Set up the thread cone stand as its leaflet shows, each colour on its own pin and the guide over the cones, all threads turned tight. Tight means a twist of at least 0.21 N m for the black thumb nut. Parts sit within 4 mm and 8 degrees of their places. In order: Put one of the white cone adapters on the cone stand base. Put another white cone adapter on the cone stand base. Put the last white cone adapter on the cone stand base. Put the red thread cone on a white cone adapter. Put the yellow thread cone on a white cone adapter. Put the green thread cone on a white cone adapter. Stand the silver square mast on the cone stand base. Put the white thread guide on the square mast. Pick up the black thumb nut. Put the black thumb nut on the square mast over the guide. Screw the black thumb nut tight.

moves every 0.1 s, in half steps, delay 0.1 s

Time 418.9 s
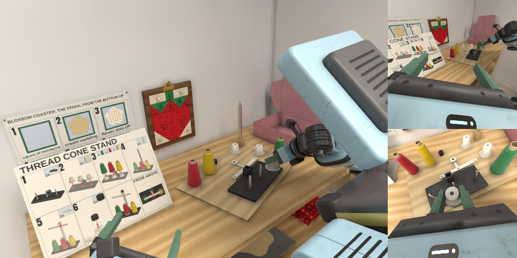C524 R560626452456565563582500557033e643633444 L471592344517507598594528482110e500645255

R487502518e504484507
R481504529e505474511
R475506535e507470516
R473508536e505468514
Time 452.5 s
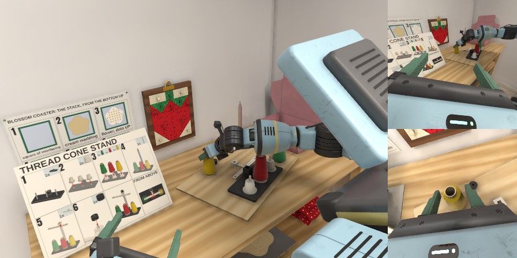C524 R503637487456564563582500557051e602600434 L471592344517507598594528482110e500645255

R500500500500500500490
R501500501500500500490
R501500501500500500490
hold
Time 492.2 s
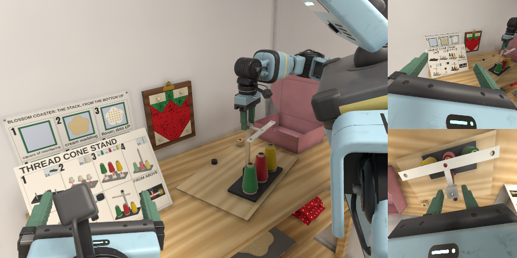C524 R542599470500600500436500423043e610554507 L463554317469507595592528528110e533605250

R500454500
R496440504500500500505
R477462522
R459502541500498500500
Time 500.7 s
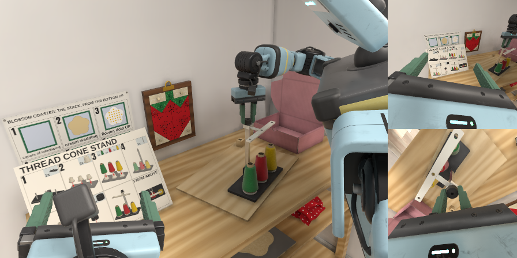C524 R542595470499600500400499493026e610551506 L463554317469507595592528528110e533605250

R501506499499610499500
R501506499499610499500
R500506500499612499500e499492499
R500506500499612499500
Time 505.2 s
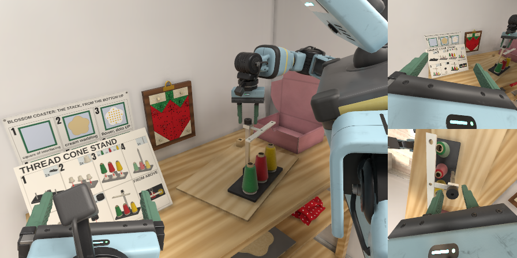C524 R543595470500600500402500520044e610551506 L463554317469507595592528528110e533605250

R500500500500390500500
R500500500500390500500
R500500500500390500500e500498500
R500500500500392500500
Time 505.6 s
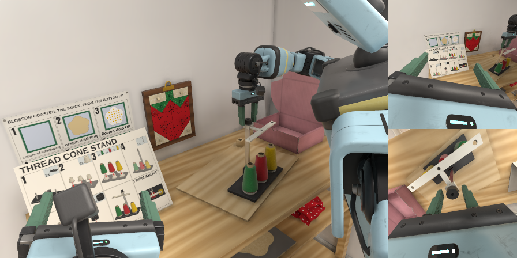C524 R543595470500600500419500442044e610552507 L463554317469507595592528528110e533605250

R500500500500394500500
R500500500500398500500
R500500500500408500500
R500500500500444500500
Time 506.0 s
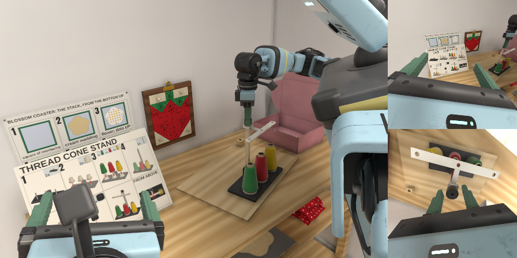C524 R543595470500600500485500401044e609553506 L463554317469507595592528528110e533605250

hold
R500500500500498500500
hold
R500500500500500500460
R500500500500500500460
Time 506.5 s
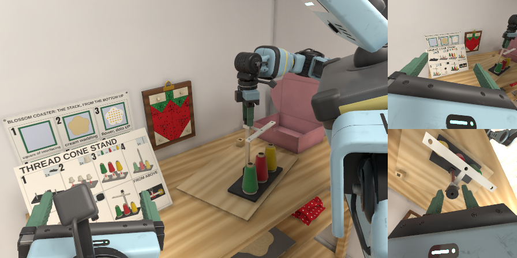C524 R543595470500600500510500400044e609553506 L463554317469507595592528528110e533605250

R500500500500500500460
R500500500500500500471
R500500500500508500500
R500500500500540500500e503492500
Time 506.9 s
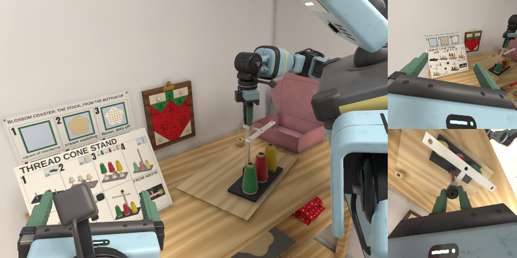C524 R543595470500600500510500400026e609553506 L463554317469507595592528528110e533605250

R500500500500576500500
R500500500500596500500
R500500500500604500500
R500500500500608500500e499492499
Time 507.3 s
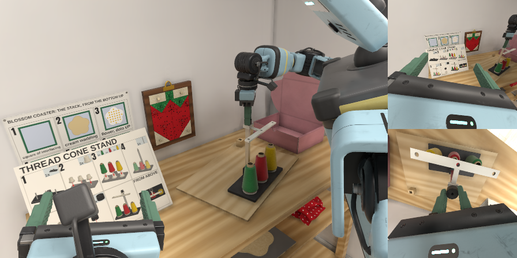C524 R543595470500600500462500407026e609552506 L463554317469507595592528528110e533605250

R500502500499610499500
R500502500499610499500
R501502499499610499500
R501502499499608499500e503492500
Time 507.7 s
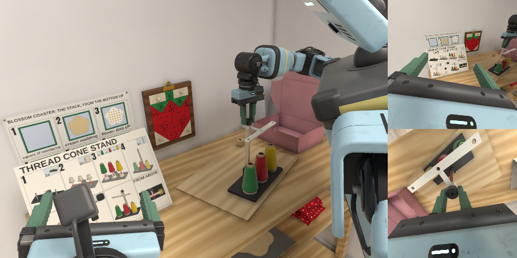C524 R542595470500600500406500465026e610552506 L463554317469507595592528528110e533605250

R501502499499608499500
R500502500499610499500
R500502500499610499500
R500502500499610499500e499492499
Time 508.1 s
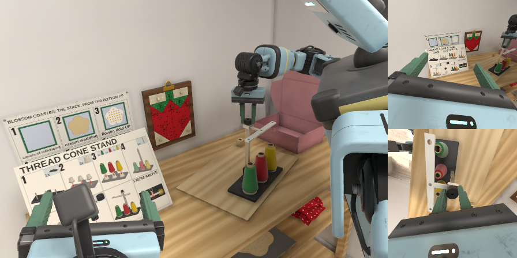C524 R542595470499600500410499544026e610550506 L463554317469507595592528528110e533605250

R501502499499610499500
R501502499499610499500
R501502499499608499500
R499502499499608499500
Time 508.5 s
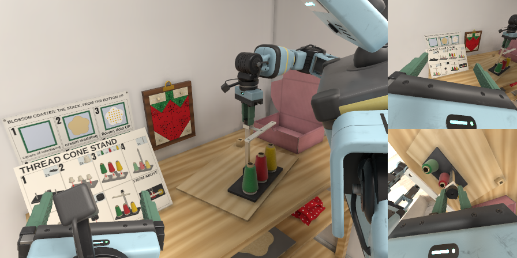C524 R543595470499600501472499596026e610549506 L463554317469507595592528528110e533605250

R499502499499608499500e500492500
R500502500497610500500
R501502499497610500500
R500502497497610500500
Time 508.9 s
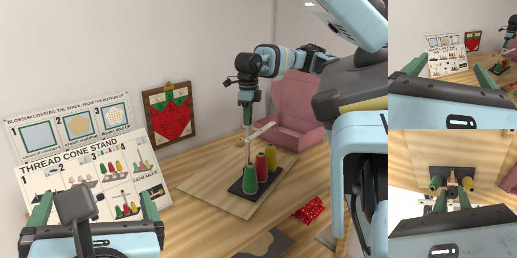C524 R543595470500600501551499586026e610548506 L463554317469507595592528528110e533605250

R499502499497610500500e503496500
R499502499497608500500
R500502500499608499500
R500502500499602499500e503492500
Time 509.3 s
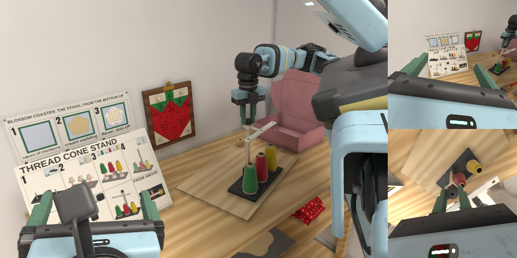C524 R543596470500600501598500521026e610548506 L463554317469507595592528528110e533605250

R500502500500590500500
R500502500500556500500
hold
R500502500
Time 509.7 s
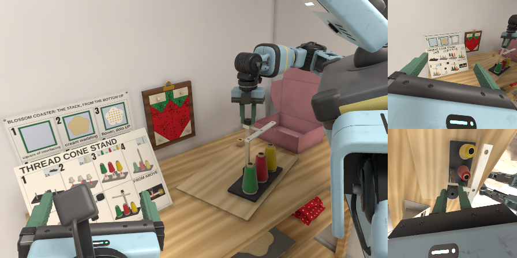C524 R543596470500600501591500460026e610547506 L463554317469507595592528528110e533605250

hold
R500502500500500500518
hold
hold
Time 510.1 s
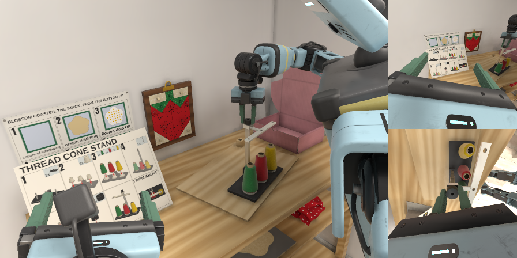C524 R543596470500600501591500458034e610547506 L463554317469507595592528528110e533605250

hold
R500500500499492501500
R500500500499460501500
R500498500500424500500
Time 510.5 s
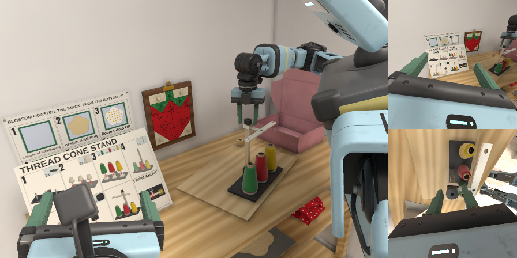C524 R543596470500600500593500464044e610547506 L463554317469507595592528528110e533605250

R500500500500404500500
R500500500500394500500e501504501
R500500500500392500500
R500500500500390500500
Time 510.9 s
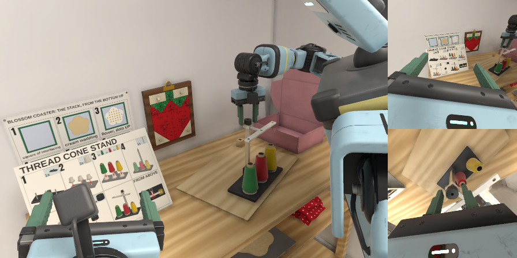C524 R543596470500600500593500536044e610548506 L463554317469507595592528528110e533605250

R500500500500390500500e500498500
R500500500499392501500
R499500499499392501500
R500502500500390500500
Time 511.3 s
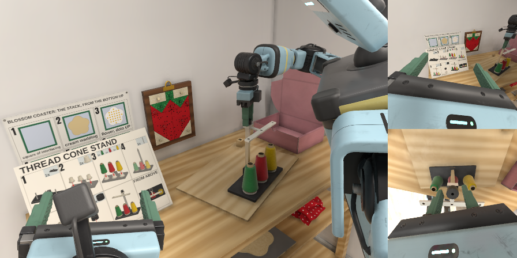C524 R543596470500600500538500593044e610548506 L463554317469507595592528528110e533604250

R500498500501390501500
R500500500500392503500e503500500
R500500500499392501500
R500500500500390500500
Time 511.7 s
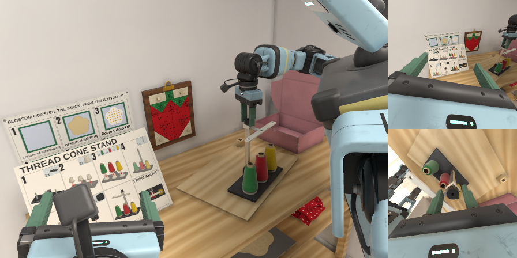C524 R542596470500600500458500591044e610550506 L463554317469507595592528528110e533605250

R500500500500390500500
R500500500500390500500e500500500
R500500500500392500500
R500500500499392501500
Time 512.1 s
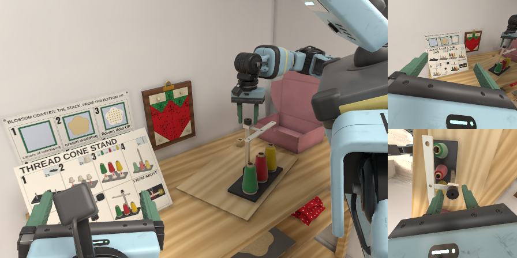C524 R543596470500600500405500530044e610551506 L463554317469507595592528528110e533604250

R500500500499390501500
R500500500500390500500e501500501
R500500500501392501500
R500500500501392501500
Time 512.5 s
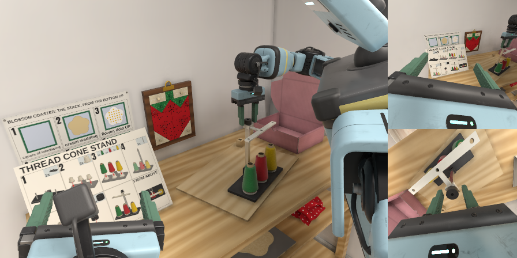C524 R543596470500600500413500451044e610551506 L463554318468507595592528528110e533605250

R500500500500390500500
R500500500500392500500e496500498
R500500500500398500500
R500498500500410500500
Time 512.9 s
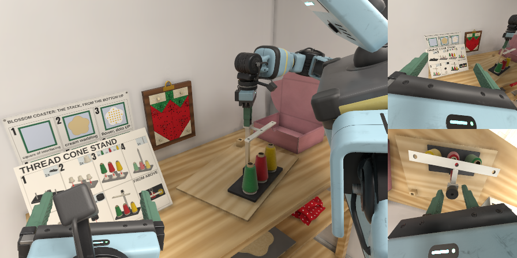C524 R542596470500600500476500403044e609552506 L463554318469507595592528528110e533605250

R500500500500446500500
R500500500500480500500
hold
hold
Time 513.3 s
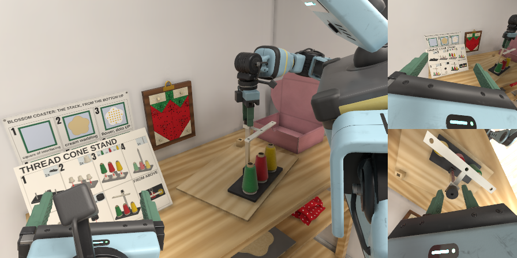C524 R543595470500600500510500401044e609553507 L463554317469507595592528528110e533605250

R500500500500502500460
R500500500500502500460
R500500500500500500460
R500500500500500500472
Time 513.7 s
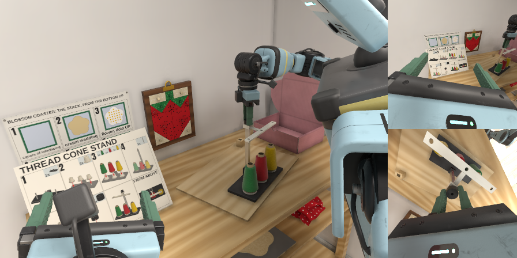C524 R543595470500600500509500400027e609553507 L463554317469507595592528528110e533605250

R500500500500506500500
R500500500500538500500
R500500500500576500500e503490500
R500500500500598500500
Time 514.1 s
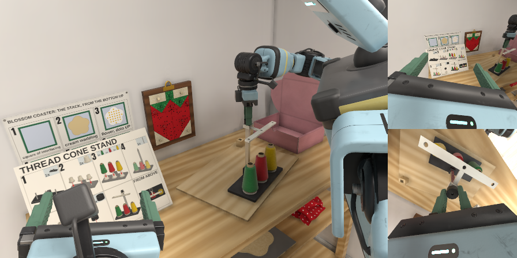C524 R543595470500600500490500401026e609553507 L463554317469507595592528528110e533605250

R500500500500606500500
R500500500500608500500
R500500500499608499500
R500500500499608499500e499492499
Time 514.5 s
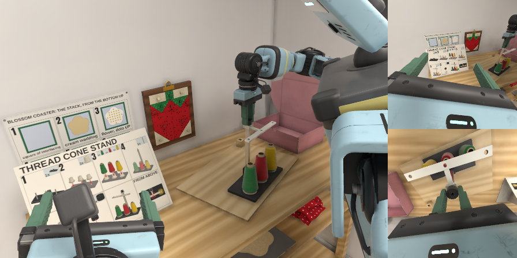C524 R542596470499600500422500438026e610552507 L463554317469507595592528528110e533605250

R500500500500610497500
R501500499499610499500
R501500499499610499500
R501502499499610499500e499492499
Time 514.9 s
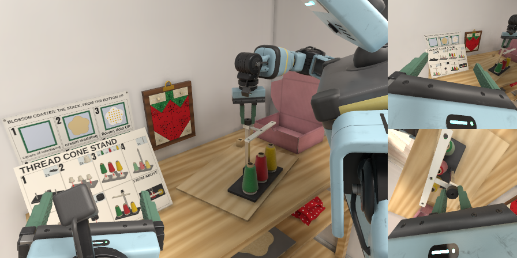C524 R542596470499600500401499515026e610551506 L463554317469507595592528528110e533605250

R500502500499608499500
R501502499499608499500
R501502499499610499500
R500502500499610499500e500496500
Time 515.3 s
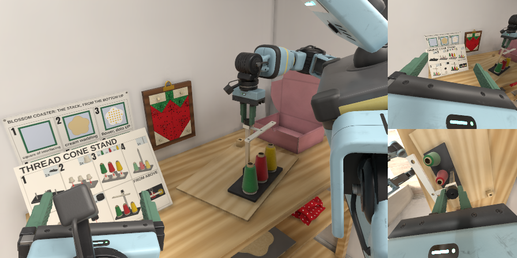C524 R542596470499600501444499583026e610550506 L463554317469507595592528528110e533605250

R500502500497610497500
R501502499499610499500
R501502499499610499500e503492500
R500502500497610500500
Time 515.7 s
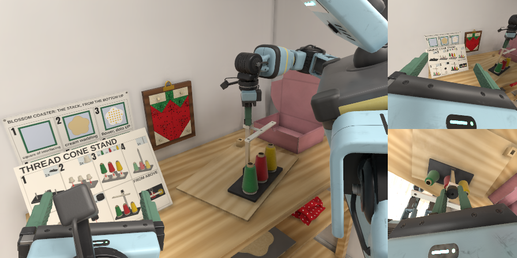C524 R543596470500600501523499597026e610550506 L463554317469507595592528528110e533605250

R500502500497608500500
R499502499499608499500
R499502499499610499500e500494500
R500502497497610500500
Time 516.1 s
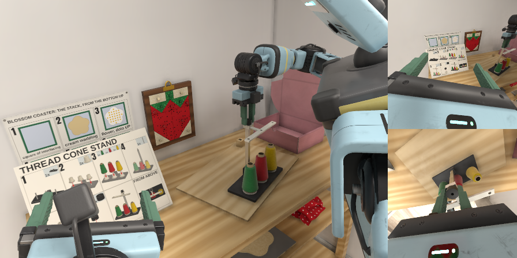C524 R542596470500600501587499550026e610548506 L463554317468507595592528528110e533605250

R501502499499608501500
R500502500500602500500
R500502500499590499500e503494500
R500502500499556499500
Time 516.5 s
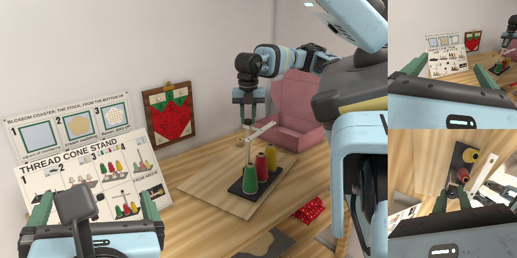C524 R543596470500600500597500474026e610548506 L463554317468507595592528528110e533605250

hold
hold
hold
R500502500500500500518
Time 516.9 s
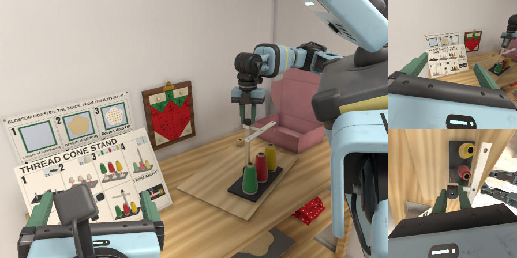C524 R543596470500600500591500458026e610547506 L463554317469507595592528528110e533605250

hold
hold
hold
R500498500500492500500
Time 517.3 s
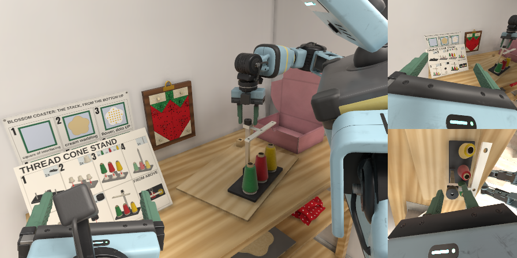C524 R543596470500600500591500458044e610547506 L463554317469507595592528528110e533605250

R500498500500460500500
R500500500500424500500
R500502500500404500500
R500500500499394501500e499500499
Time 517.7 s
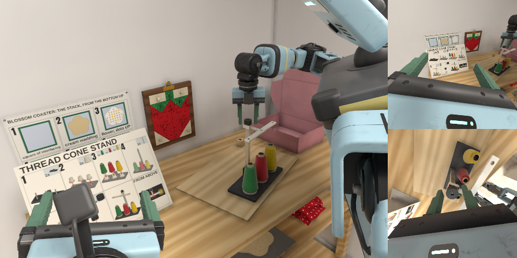C524 R543596470500600500600500496044e610548506 L463554317469507595592528528110e533605250

R499498499499390501500
R500500500500392500500
R500500500500392500500
R500500500500390500500e501504501
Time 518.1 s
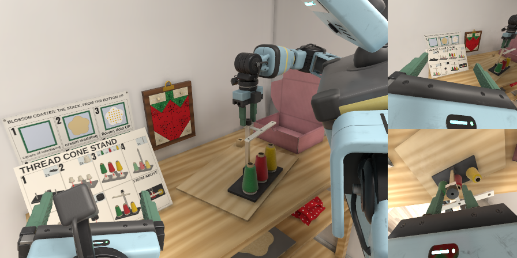C524 R543596470500600500572500570044e610548506 L463554317469507595592528528110e533605250

R500500500500390500500
R500500500499390501500
R500500500499392501500e504502502
R500500500501392501500
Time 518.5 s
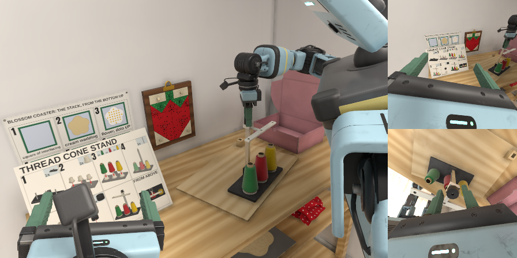C524 R543596470500600499497501600044e610550506 L463554317469507595592528528110e533605250

R500500500501390501500
R500500500500390500500e500500500
R500500500500392500500
R500500500499392501500
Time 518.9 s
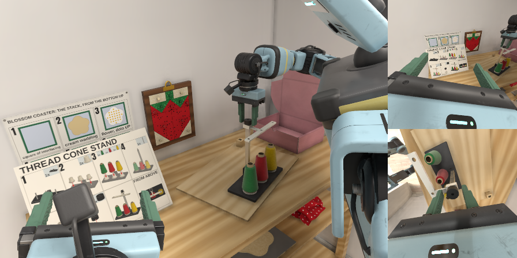C524 R543596470500600500425500566044e610550506 L463554317469507595592528528110e533605250

R500502500500390500500
R500500500500390500500e501502501
R500500500500392500500
R500498500500392500500
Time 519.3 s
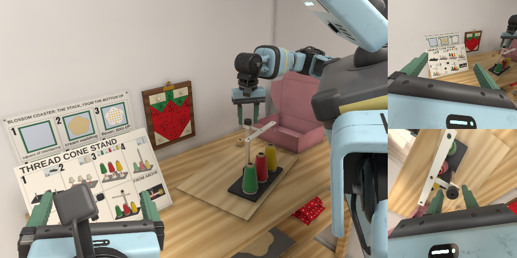C524 R543596470500600500401500489044e610551506 L463554317469507595592528528110e533605250

R500500500500390500500
R500500500500390500500e500500500
R500500500500392500500
R500500500500392500500
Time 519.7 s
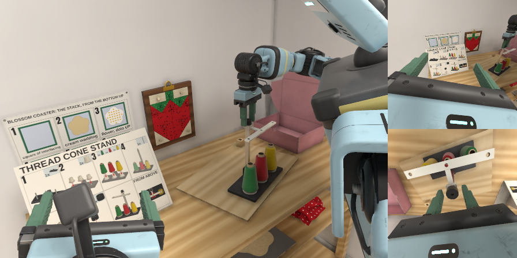C524 R543596470500600500440500420044e609552506 L463554318469507595592528528110e533605250

R500500500500398500500
R500500500499410501500e499498499
R500500500500444500500
hold
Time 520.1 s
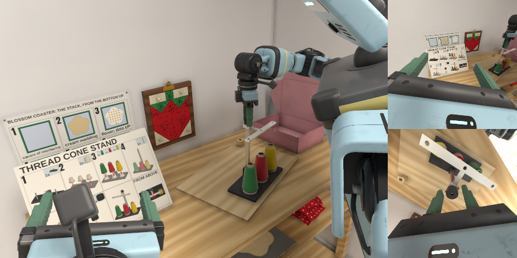C524 R543596470500600500506500400044e609553506 L463554318469507595592528528110e533605250

R500500500500498500500
hold
R500500500500500500460
R500500500500500500460
R499500499500500500461
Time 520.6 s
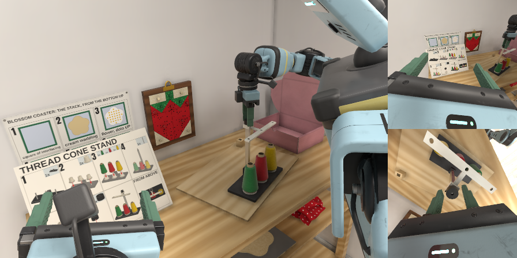C524 R543596470500600500510500400039e609552507 L463554317469507595592528528110e533605250

hold
R500500500500508500500
R500500500500540500500
R500500500500574500500
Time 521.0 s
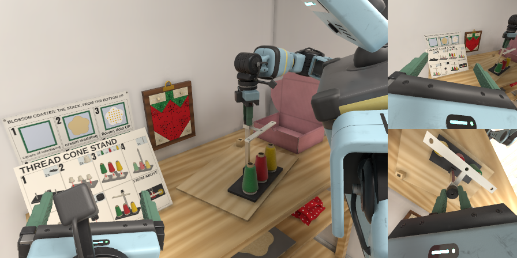C524 R542596470500600500508500400026e609552506 L463554317469507595592528528110e533605250

R500500500500596500500
R500500500500606500500e503494500
R500500500500610500500
R500500500499610499500
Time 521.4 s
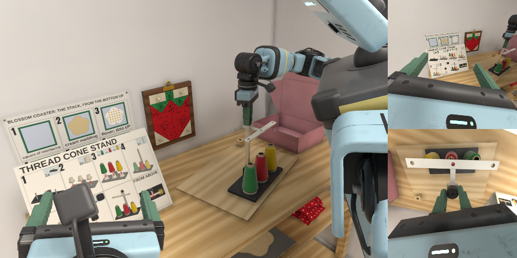C524 R542596470500600500444500417026e609552506 L463554317469507595592528528110e533605250

R500500500499610499500
R501500499499608499500e499492499
R501500499499608499500
R501500499499610499500
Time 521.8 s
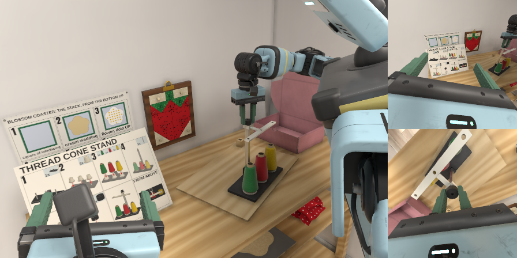C524 R542596470500600500401500484026e610551506 L463554318469507595592528528110e533605250

R500502500499610499500
R500502500499610499500e499492499
R501502499499610499500
R501502499499608499500
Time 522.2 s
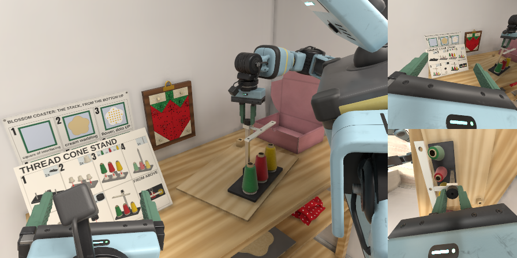C524 R542596470500600500421499562026e610550506 L463554317469507595592528528110e533605250

R500502500499608499500
R500502500499610499500e499492499
R501502499499610499500
R501502499499610499500
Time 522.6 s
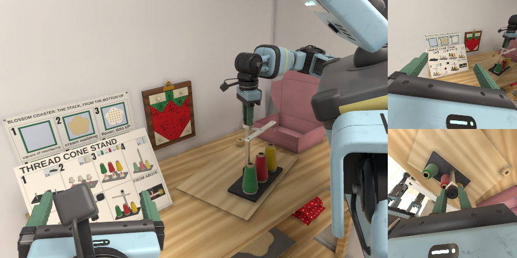C524 R542596470500600501492499600026e610549506 L463554317469507595592528528110e533605250

R500502500497610500500
R500502500497610500500e503496500
R499502499497610500500
R499502499499610499500
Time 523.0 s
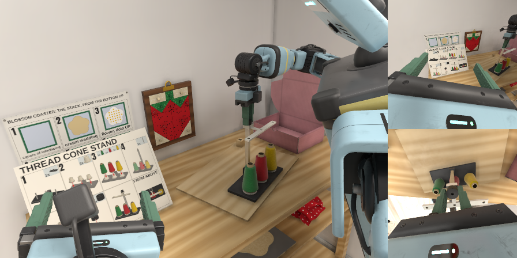C524 R543596470500600501568500574026e610549506 L463554317469507595592528528110e533605250

R499502499499608499500e500496500
R501502499497608500500
R501502499499604501500
R500502500499590499500e503492500
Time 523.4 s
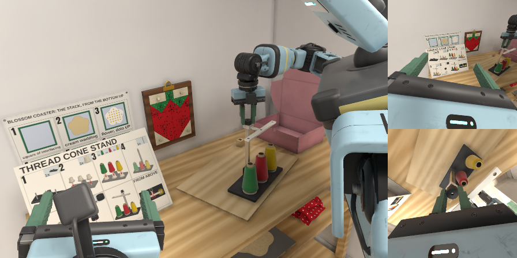C524 R543596470500600501600500501026e610548506 L463554317469507595592528528110e533605250

R499502499499554499500
R499502499500520500500
hold
R500502500
